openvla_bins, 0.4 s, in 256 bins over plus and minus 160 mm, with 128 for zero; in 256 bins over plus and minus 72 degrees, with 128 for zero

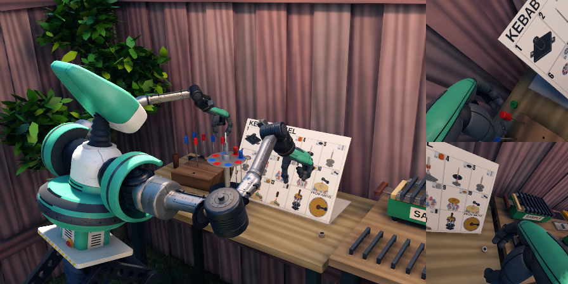R 262 114 1477, -2 87 50, 92 -17 34, 45, tips 15 17 124, 24 76 125, 7 77 125, -10 40 66, -21 39 60. L 39 -37 1996, 5 93 36, -89 20 -41, 29, tips 15 -25 125, 24 -69 125, 6 -69 125, -10 -40 66, -21 -39 60. Base. Camera 888, -5 -93 -36

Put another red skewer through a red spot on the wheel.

128 128 128 128 128 128 118 128 128 128 128 128 128 128 128 128 128 128 128 128 128 128 129 144 134 128 128 128 32 128 123 128 128 134 128 128 133 128 128 128 128 128 128 128 128 128 128
